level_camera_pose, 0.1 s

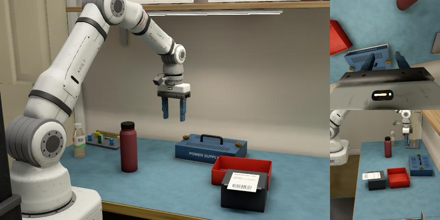R 27 376 1410, 0 100 0, -83 0 55, 60. Base. Camera 546, 0 24 97, 100 2 0
R507594603500600500417500555060 B500500500

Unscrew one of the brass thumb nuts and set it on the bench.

R507595606500600501417500556060
